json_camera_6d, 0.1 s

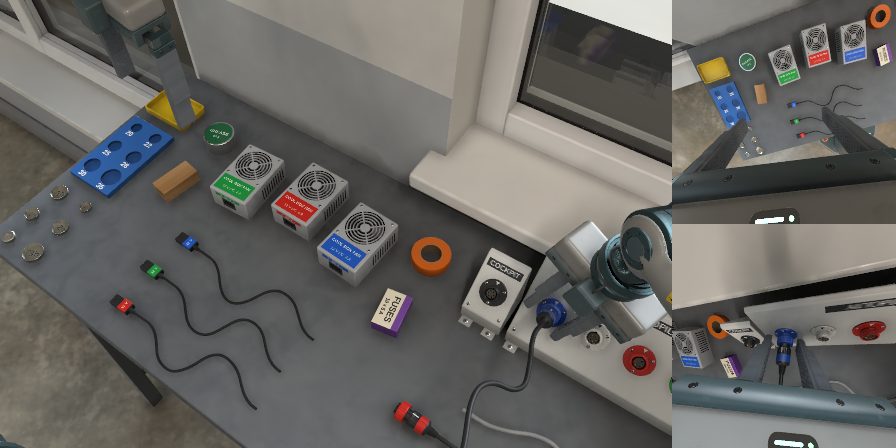R 279 119 850, -15 39 91, 58 78 -24, 42. L -240 -175 849, 6 58 81, 70 56 -45, 128. Base. Camera 858, -6 -58 -81
{"right": {"position": [0.279, 0.119, 0.850], "rotation": [0.801, -0.488, 0.346, 0.579, 0.779, -0.241], "gripper": 0.042}, "left": {"position": [-0.240, -0.175, 0.849], "rotation": [0.711, -0.596, 0.372, 0.700, 0.555, -0.449], "gripper": 0.128}, "base": [0.000, 0.000, 0.000]}

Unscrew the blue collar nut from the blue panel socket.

{"right": {"position": [0.279, 0.119, 0.849], "rotation": [0.883, -0.347, 0.315, 0.407, 0.901, -0.150], "gripper": 0.042}, "left": {"position": [-0.240, -0.175, 0.849], "rotation": [0.711, -0.596, 0.372, 0.700, 0.556, -0.448], "gripper": 0.128}, "base": [0.000, 0.000, 0.000]}
